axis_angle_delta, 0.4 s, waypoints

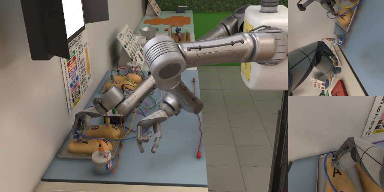R 822 155 63, 26 51 -82, 86 -51 -4, 3, tips 17 38 134, 18 65 136, 7 49 67, -11 46 60. L 504 302 106, 0 66 -75, -100 1 0, 12, tips 15 -31 134, 16 -71 135, 7 -47 80, -11 -44 71. Base. Camera 355 1358 801, 13 -90 -41, -99 -12 -5

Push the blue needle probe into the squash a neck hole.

right position: 0.0 0.1 0.1; rotation: 0.59 -0.81 0.07 0.5; gripper: 0.9; thumb: -0.1 -0.5 0.0; index: -0.1 0.6 0.0; middle: 0.0 0.0 0.1; ring: 0.0 -0.1 0.1
left position: 0.0 0.0 0.0; gripper: 1.3; thumb: 0.0 0.1 0.0; index: 0.0 0.0 0.0; middle: 0.0 -0.1 0.0; ring: 0.0 0.0 0.0
base: 0.0 0.1 0.0
